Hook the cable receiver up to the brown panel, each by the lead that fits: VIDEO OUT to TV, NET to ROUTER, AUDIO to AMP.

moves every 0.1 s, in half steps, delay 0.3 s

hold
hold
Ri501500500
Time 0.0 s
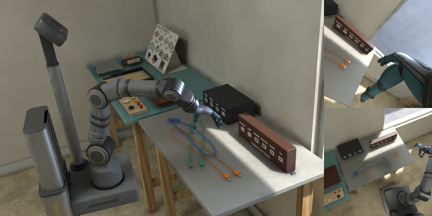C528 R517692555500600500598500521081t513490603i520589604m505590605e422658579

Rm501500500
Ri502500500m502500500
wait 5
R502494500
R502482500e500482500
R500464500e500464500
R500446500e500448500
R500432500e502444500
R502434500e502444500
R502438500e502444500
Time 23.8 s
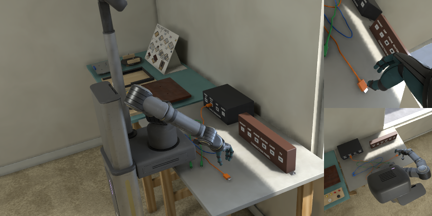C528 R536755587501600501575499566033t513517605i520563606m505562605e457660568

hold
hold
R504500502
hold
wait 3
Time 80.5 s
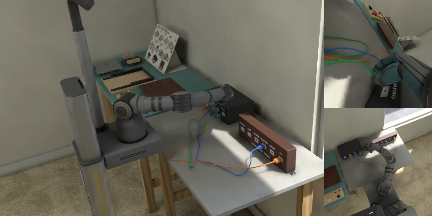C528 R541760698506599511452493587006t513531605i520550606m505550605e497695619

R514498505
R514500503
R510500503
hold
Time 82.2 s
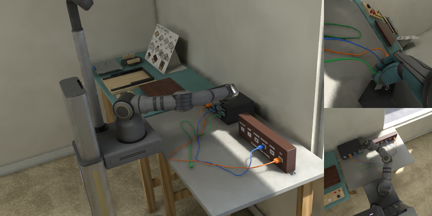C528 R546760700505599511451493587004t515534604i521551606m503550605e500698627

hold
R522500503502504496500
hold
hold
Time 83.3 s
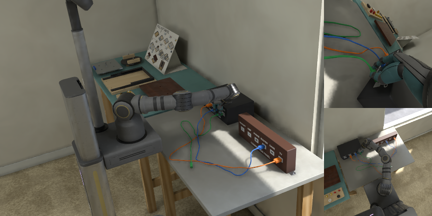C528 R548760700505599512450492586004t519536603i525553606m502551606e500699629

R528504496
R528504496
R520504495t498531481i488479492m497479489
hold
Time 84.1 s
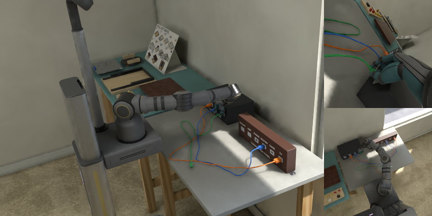C528 R550760700506599512451492587004t521537603i529554606m506553607e500700630

R498502498t495514494i491484495m499485494
R492502496t495511495i497484495m499487494
R486500497t495509497i498486496m498488496
R484500497t495507497i497488496m499490496
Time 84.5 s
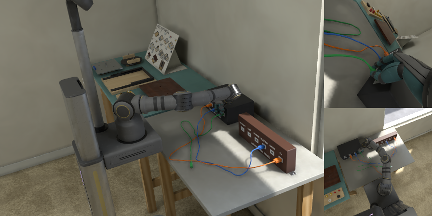C528 R549760700506599512451492587005t520537603i522556607m506554607e500700630

R482500497t497508497i498491497m499492497
R484500497t498508497m500494497
R488500497i499494498
Rt502508498i499495499
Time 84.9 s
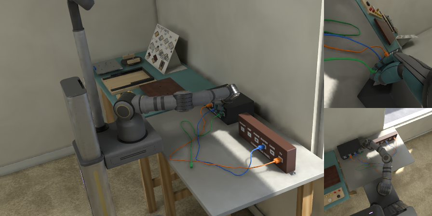C528 R548760700507599512452493587007t517533605i521552607m505551607e500698627

Ri499496499
hold
Rm499495498
Rt503508497
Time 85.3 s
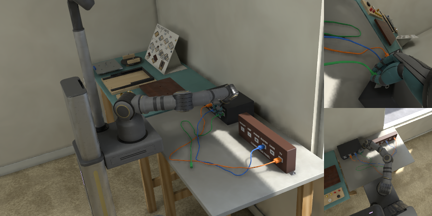C528 R547760700507599512452493587007t513531605i520550606m506550606e499697625

R496498496t502504499i500499500m500498499
R494496496t501500500i501500500m501500500
R492488494t500499500i500501500m501501500
R490480493t500499500i500502500m500502500e495490484
R485470483500502500500t500498500i499503500m500502500e490484469
R480462471500508500500t500497500i500503500m500503500
R477460457498520500500t500491500i500508500m500507500
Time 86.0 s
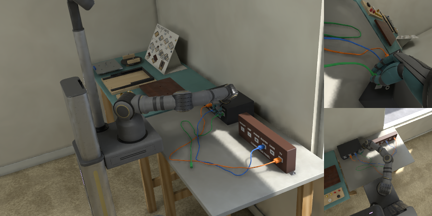C528 R546760700507599512452493587009t512529605i520550606m506551606e499697625

R475466445498534500500t500493499i500506499m500505499
R474474439498544500500
R476482433498550500500i500501500
R478488431498552502500
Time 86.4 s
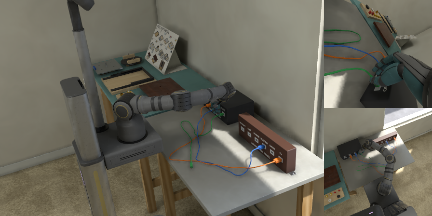C528 R543755696507599511455493589017t512525605i520554606m506555606e497693618

R482492429498552502500
R482496429498554502500m500499500
R484498429498554500500
R484498431498554500500
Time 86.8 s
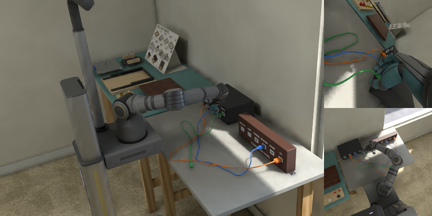C528 R540751686510599508479494598025t512521604i520558605m506558605e489684606

R484500431500552500500
R484500429500552502500
R484500429498552502500
R486500429498554502500
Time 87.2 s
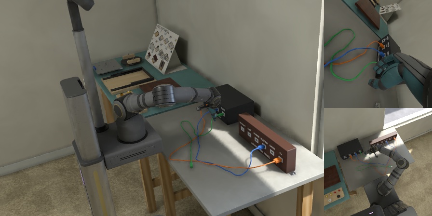C528 R537751675512599504508495600024t512521604i520558606m506557605e479674598

R486500431498554502500
R486500429498554500500
R484500429498554500500
R484500429498554502500
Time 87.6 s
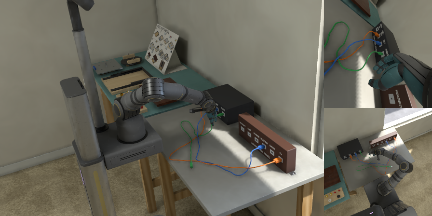C528 R535751663511599500536496593024t512521604i520558606m506557605e470665597

R486500429498554502500
R486500429498552502500
R486500429498552502500
R486500429498552502500
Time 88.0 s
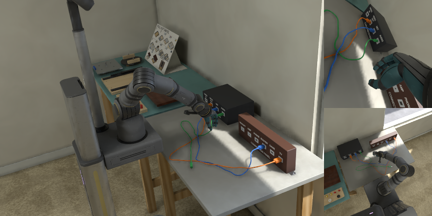C528 R532751652510599496562497579024t512521604i520558606m506557605e462655600

R486500431498554502500
R486504431498554502500
R488506431498554502500
R488516433500552502500
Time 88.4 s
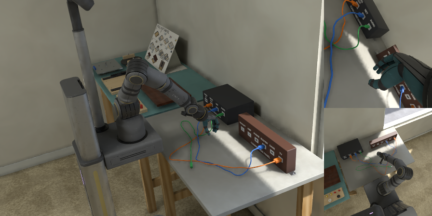C528 R530751641507599493582498558024t512521604i520558606m506557605e456648607

R488526441500550502500
R491528452500540502500
R494520470
R497510486498512500500
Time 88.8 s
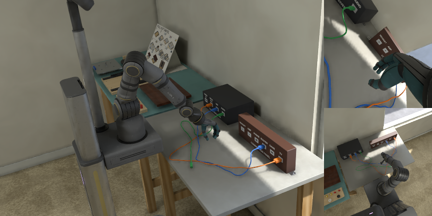C528 R527752630504600491595499532024t512521604i520558606m506557605e454643615

hold
hold
hold
B499500500
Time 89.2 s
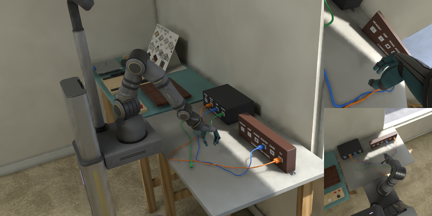C528 R526756624501600491599500515024t512521604i520558606m506557605e457643619

B490500500
B475499500
B459499499
B450499499
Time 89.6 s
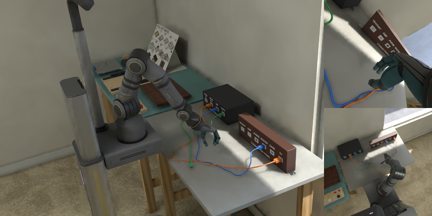C528 R526756624502599490599500514024t512521604i520558606m506557605e457643620

B449499499
B456499500
R504500500 B470499500
hold
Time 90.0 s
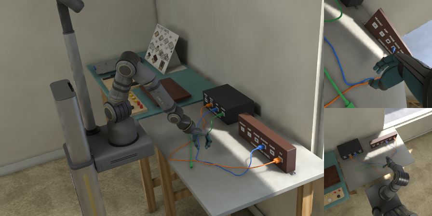C528 R513756618502599490599500514024t512521604i520558606m506557605e444643614

hold
hold
hold
hold
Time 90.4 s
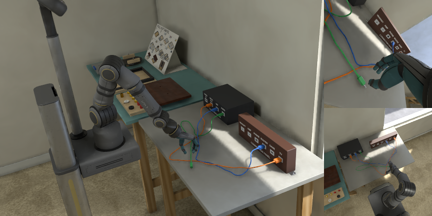C528 R500755613502599490599499514024t512521604i520558606m506557605e432643609

hold
hold
R500536502500490500500
R498568502500482500500
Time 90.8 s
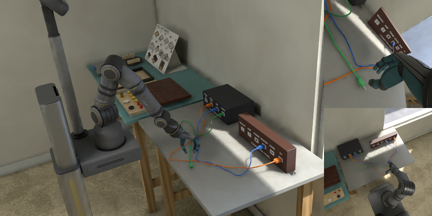C528 R501756613502599490599500514024t512521604i520558606m506557605e432643609

R500590502
R500588502
R500568502498496500500
R500546502
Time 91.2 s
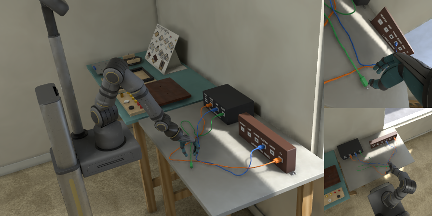C528 R501761613502599490598500519024t512521604i520558606m506557605e435645606

R500524500
hold
hold
hold
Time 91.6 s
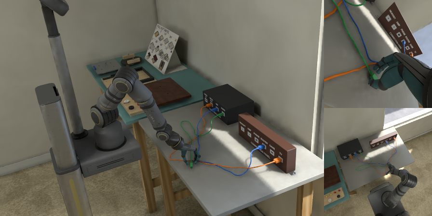C528 R501772614502599490598500522024t512521604i520558606m506557605e444653600

Rt501502500i500496500m500497500
R500502500500502500500t501504500i500494500m500495500
hold
Rt500504500i500493499m500495500
Rt500503500i500493499m500495500
Rt500503500i500493499m500495500
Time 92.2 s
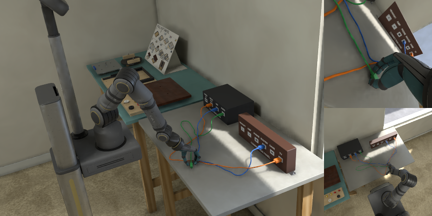C528 R501772613503599489598499522021t513522604i520557606m506555605e445654599

Rt500503500i500495500m500495500
Rt500504500i500495500m500495500
Rt500501500i499499500m499499500
R498500500t500505499i499498499m499498499
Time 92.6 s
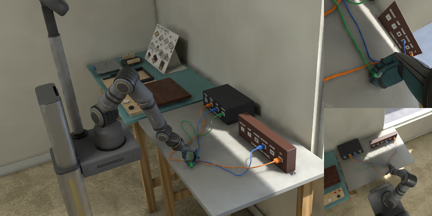C528 R501773613503599489598499521011t513526604i520550605m506549605e445654599

R498490500t501509497i499496498m499496497
R500476500500496502500t501511496i499495498m500495497
R502464502500486502500
R500460502500474502500t501511497i499494498m500494498
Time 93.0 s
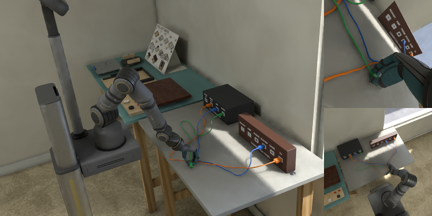C528 R501773614503599489598499521009t513526605i520548606m505547606e445654599

R500460502500462500500
R500460502502454500500t500507498i499496499m499495498
R500460500500450500500
R500458500500448500500
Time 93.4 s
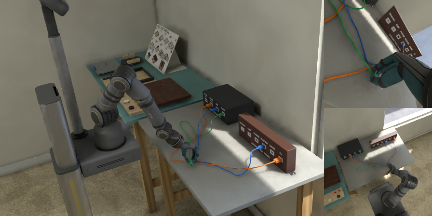C528 R501768614503599490596500527007t513528604i520547605m506547605e441651599

R502458500500448500500t500509498
R502458502500448500500t501510497i499495498
R504456504500448498500t501511497m500495498
R504458506500448498500m500494497e458562438
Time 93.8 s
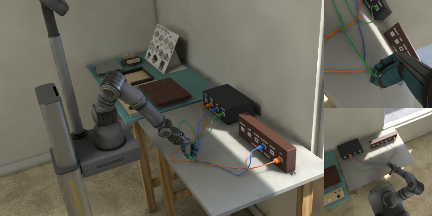C528 R501762614505599491586500551007t513527604i520547605m505547605e431653589

R505460512500448500500t500510498i499496499m500495498e475558451
R505466518502448500500t500508498i499497499m500496498e494554462
R506478528502448500500e510552469
R506490534502446500500e527552476
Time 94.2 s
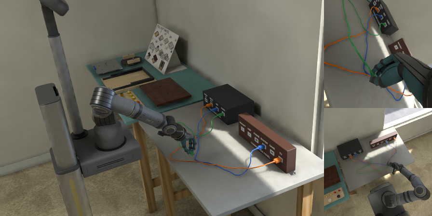C528 R501756615508599492568500573007t513527604i520547605m505547605e422663576

R506500540500446500500e537550484
R508504540500446500500
R508504542500448500500
R508504540500448502500
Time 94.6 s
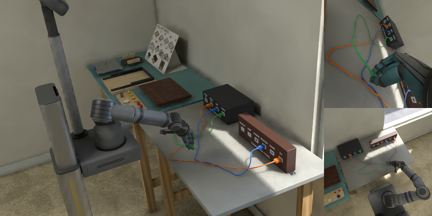C528 R502751618510599495545500589007t513527605i520547605m506547606e422671571

R508504542500450502500
R508504540500454500500
R506502530500468500500
hold
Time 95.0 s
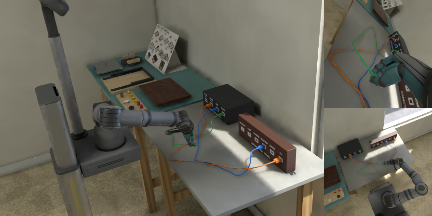C528 R503752625511599498517500598007t513527605i520547605m506547606e429678569

hold
hold
hold
hold
